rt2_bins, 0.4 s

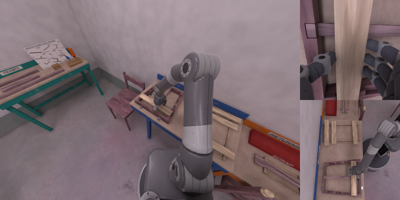R 591 121 66, 16 -6 -99, 83 -54 16, 50, tips 0 -37 175, 30 36 178, 0 36 178, -30 36 178. Base. Camera 16 163 854, 63 5 -77, 8 -100 0

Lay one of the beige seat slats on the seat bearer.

0 126 127 124 123 131 128 196 128 128 128 128 128 128 128 128 128 128 128 128 128 128 128
